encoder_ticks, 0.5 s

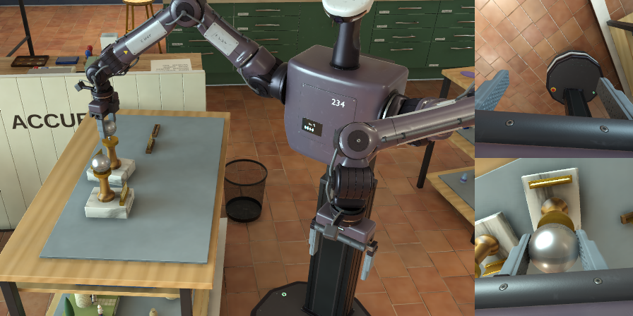R joints -26 139 -52 83 -2 50 -173, 318 -690 192, 0 0 -100, -95 -32 0, 54. L joints 139 39 -132 105 -74 33 146, 480 230 270, 0 0 -100, 0 -100 0, 110. Torso joints 796. Base. Camera 1243 510 1031, -68 -49 -54, -59 80 2
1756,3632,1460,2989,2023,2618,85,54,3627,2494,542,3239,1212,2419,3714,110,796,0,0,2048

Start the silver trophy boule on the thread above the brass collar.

1758,3633,1458,2992,2023,2617,84,44,3627,2494,542,3239,1212,2419,3714,110,796,0,0,2048
